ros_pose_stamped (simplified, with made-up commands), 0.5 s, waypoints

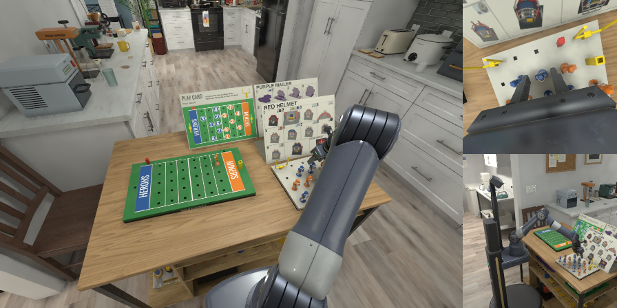R 520 -395 99, 35 2 -94, 7 -100 0, 44. Base. Head -14 44. Camera 21 132 726, 70 -18 -69, -25 -97 0
pose: {position: {x: 0.5202, y: -0.3947, z: 0.0987}, orientation: {x: -0.983, y: -0.034, z: -0.178, w: 0.004}}
gripper: {position: 0.0439}
base: {forward: 0.0000, left: 0.0000, turn_left: 0.000}
head: {pan: -0.252, tilt: 0.761}

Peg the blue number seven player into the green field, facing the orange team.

pose: {position: {x: 0.5204, y: -0.3942, z: 0.0649}, orientation: {x: -0.983, y: -0.034, z: -0.179, w: 0.003}}
